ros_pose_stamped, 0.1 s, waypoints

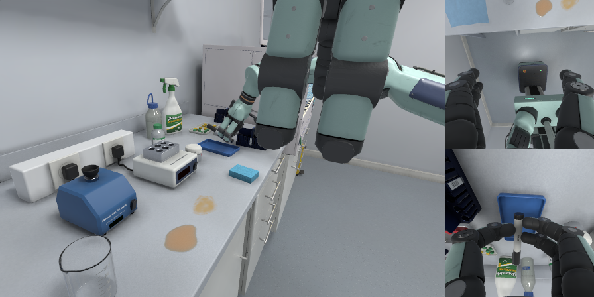R 874 -458 962, 39 -4 -92, 11 99 0, 9, tips 0 -19 159, 15 13 161, -15 13 161. L 536 189 1265, 0 0 -100, 0 -100 0, 152, tips 0 92 177, 15 -91 178, -15 -91 178. Camera 530 399 1290, 36 -85 -38, -91 -41 5
right_pose: {position: {x: 0.8744, y: -0.4581, z: 0.9624}, orientation: {x: 0.054, y: 0.978, z: -0.012, w: 0.199}}
right_gripper: {position: 0.0093}
right_thumb: {thumb_x: 0.0000, thumb_y: -0.0188, thumb_z: 0.1591}
right_index: {index_x: 0.0152, index_y: 0.0129, index_z: 0.1605}
right_middle: {middle_x: -0.0152, middle_y: 0.0129, middle_z: 0.1605}
left_pose: {position: {x: 0.5359, y: 0.1894, z: 1.2647}, orientation: {x: -1.000, y: 0.000, z: 0.000, w: 0.000}}
left_gripper: {position: 0.1523}
left_thumb: {thumb_x: 0.0000, thumb_y: 0.0921, thumb_z: 0.1765}
left_index: {index_x: 0.0152, index_y: -0.0907, index_z: 0.1780}
left_middle: {middle_x: -0.0152, middle_y: -0.0906, middle_z: 0.1780}

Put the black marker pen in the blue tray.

right_pose: {position: {x: 0.8708, y: -0.4659, z: 0.9310}, orientation: {x: 0.049, y: 0.979, z: -0.011, w: 0.200}}
right_gripper: {position: 0.0000}
right_thumb: {thumb_x: 0.0000, thumb_y: -0.0159, thumb_z: 0.1567}
right_index: {index_x: 0.0152, index_y: 0.0108, index_z: 0.1589}
right_middle: {middle_x: -0.0152, middle_y: 0.0100, middle_z: 0.1593}
left_pose: {position: {x: 0.5358, y: 0.1892, z: 1.2649}, orientation: {x: -1.000, y: 0.000, z: 0.000, w: 0.000}}
